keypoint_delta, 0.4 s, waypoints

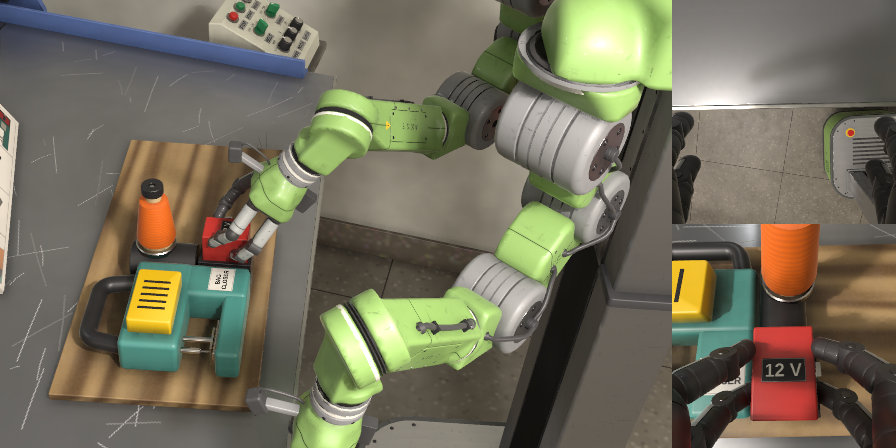R -95 906 1008, -60 80 2, 3 0 100, 38, tips 18 -27 146, 18 27 146, -18 27 146, -18 -27 146. L 20 921 612, -20 98 1, 11 1 99, 126, tips 18 74 147, 18 -74 147, -18 -74 147, -18 74 147. Base. Camera 1008, 4 66 75, 100 -6 0

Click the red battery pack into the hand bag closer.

R500517501502501514501501484t500520493i500470488m500471489r500530488 L499500500500500500500500500 B500500500
